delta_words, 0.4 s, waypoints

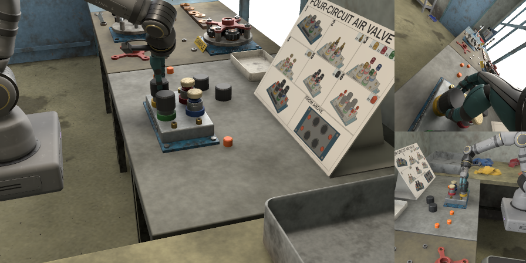R -105 459 1079, 0 100 0, -5 0 100, 42, tips 12 10 104, 20 64 105, 5 64 105. Base. Camera 562, -1 49 87, 100 2 0

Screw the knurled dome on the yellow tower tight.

R near 1 cw 54 close 17t502521496i499490498m500488497 B500500500
